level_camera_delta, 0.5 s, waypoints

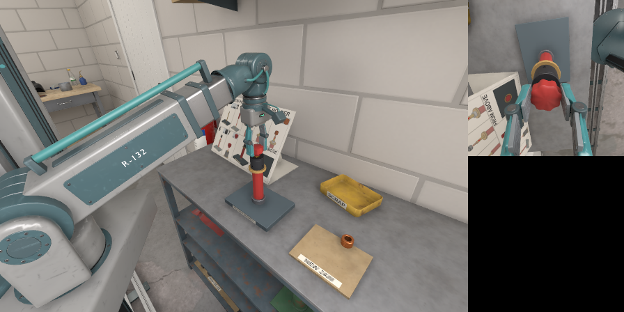R 42 306 568, 0 100 0, -80 0 -60, 39. Base. Camera 1336, -4 50 87, 100 9 0

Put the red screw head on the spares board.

R500499500500363500490 B500500500
